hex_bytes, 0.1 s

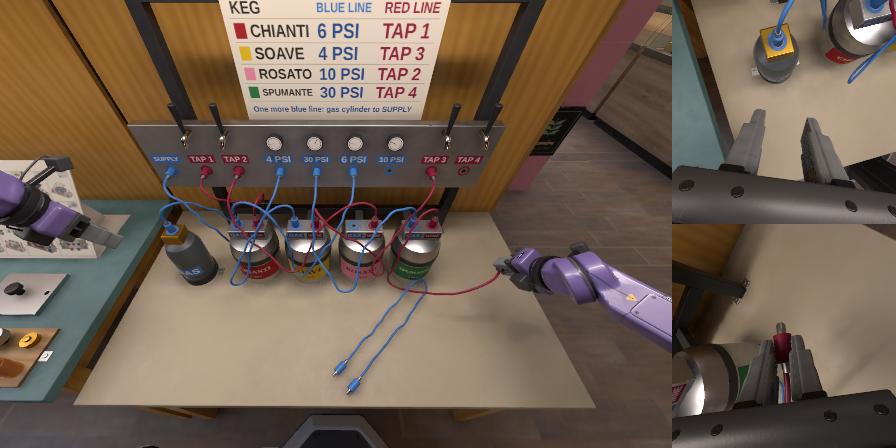R 428 557 357, -1 79 62, 70 45 -56, 17. L -473 409 332, 15 94 31, 91 -1 -42, 38. Base. Head 1 48. Camera 738, 0 74 67, 100 0 0

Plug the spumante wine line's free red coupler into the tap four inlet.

84772773B8C77BA78AFF4800800800800800800979800800800800800
